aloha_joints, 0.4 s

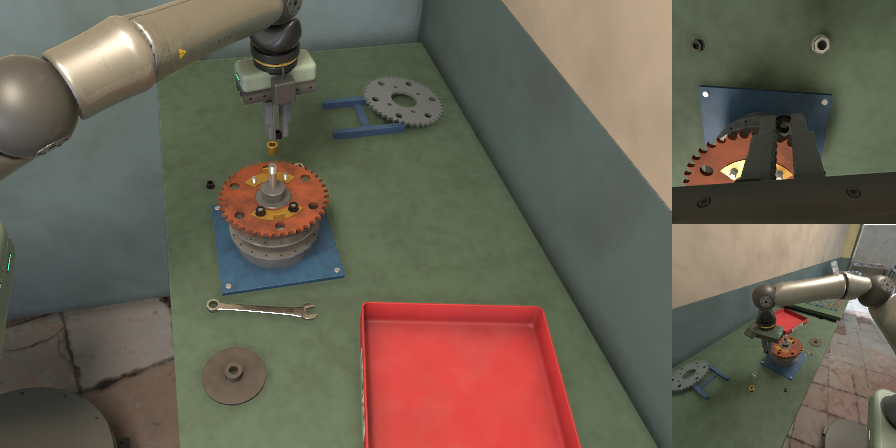R joints 26 48 70 79 -45 84 -57, 600 128 143, 0 0 -100, 99 16 0, 11. Torso joints 425. Camera 487 -669 777, 18 66 -73, 97 -22 4
[0.454, 0.837, 1.229, 1.376, -0.783, 1.458, -0.989, 0.10, 0.425]

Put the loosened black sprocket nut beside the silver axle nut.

[0.289, 0.841, 1.022, 1.420, -0.721, 1.280, -0.188, 0.00, 0.427]
